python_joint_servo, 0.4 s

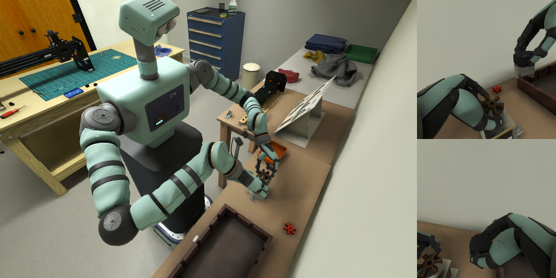R joints 69 43 -58 115 62 -89 137, 518 -11 1027, 15 55 -82, 97 -26 0, 34, tips 14 15 104, 17 62 105, 3 61 105. L joints 37 46 -34 119 54 -67 88, 498 89 966, 10 -58 -81, -99 2 -14, 25, tips 13 -13 104, 13 -65 105, 5 -37 62. Torso joints 268. Base. Camera 609 -384 1577, -45 56 -69, 79 62 -1
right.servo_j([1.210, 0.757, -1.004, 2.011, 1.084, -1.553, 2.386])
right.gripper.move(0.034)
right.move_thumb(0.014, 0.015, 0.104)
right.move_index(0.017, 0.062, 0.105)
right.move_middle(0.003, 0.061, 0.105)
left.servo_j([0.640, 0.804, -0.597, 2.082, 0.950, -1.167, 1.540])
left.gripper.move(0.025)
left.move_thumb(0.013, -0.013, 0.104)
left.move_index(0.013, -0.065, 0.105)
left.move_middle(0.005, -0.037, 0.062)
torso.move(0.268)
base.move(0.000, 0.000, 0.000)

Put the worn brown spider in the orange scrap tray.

right.servo_j([1.209, 0.758, -1.004, 2.013, 1.085, -1.553, 2.387])
right.gripper.move(0.019)
right.move_thumb(0.016, 0.034, 0.100)
right.move_index(0.017, 0.050, 0.102)
right.move_middle(0.004, 0.055, 0.103)
left.servo_j([0.640, 0.804, -0.597, 2.083, 0.949, -1.168, 1.542])
left.gripper.move(0.007)
left.move_thumb(0.016, -0.046, 0.094)
left.move_index(0.017, -0.034, 0.094)
left.move_middle(0.005, -0.037, 0.058)
